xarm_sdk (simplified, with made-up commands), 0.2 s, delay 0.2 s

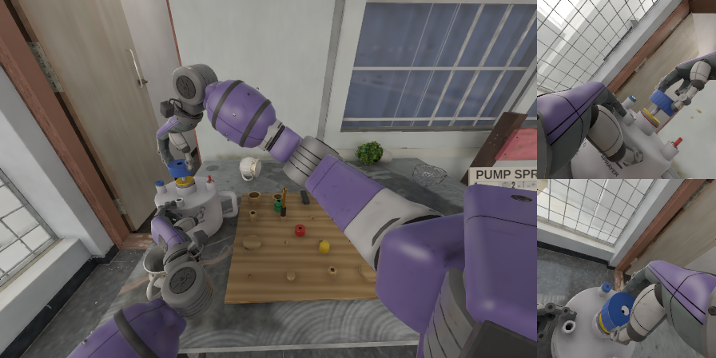R 668 -240 222, -1 -1 -100, 96 27 -1, 55, tips 15 8 124, 24 78 125, 7 79 125, -10 42 56. L 594 -201 133, 61 -79 -13, -79 -58 -19, 41, tips 15 -8 125, 15 -85 125, 6 -44 75, -10 -40 66. Base. Head -48 31. Camera 182 -67 442, 58 -64 -51, -74 -67 0
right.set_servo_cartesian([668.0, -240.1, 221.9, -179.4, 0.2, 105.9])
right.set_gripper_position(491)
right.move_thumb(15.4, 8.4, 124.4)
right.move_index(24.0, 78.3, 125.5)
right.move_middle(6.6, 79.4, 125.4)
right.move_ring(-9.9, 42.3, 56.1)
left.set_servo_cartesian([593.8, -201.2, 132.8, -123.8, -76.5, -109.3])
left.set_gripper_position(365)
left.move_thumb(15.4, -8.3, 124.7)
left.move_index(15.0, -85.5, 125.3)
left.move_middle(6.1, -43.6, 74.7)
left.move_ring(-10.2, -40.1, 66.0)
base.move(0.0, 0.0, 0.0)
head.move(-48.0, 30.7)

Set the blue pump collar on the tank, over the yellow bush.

right.set_servo_cartesian([668.4, -240.7, 201.9, -179.4, 0.2, 105.9])
right.set_gripper_position(363)
right.move_thumb(17.1, 33.6, 121.4)
right.move_index(22.6, 65.5, 123.5)
right.move_middle(6.3, 68.0, 123.1)
right.move_ring(-9.8, 41.5, 56.7)
left.set_servo_cartesian([593.8, -201.1, 131.2, -125.1, -76.6, -108.0])
left.set_gripper_position(357)
left.move_thumb(15.3, -8.4, 124.7)
left.move_index(14.1, -84.4, 125.2)
left.move_middle(6.1, -43.6, 74.8)
left.move_ring(-10.4, -40.1, 65.9)
base.move(0.0, -0.1, 0.0)
head.move(-47.9, 30.7)
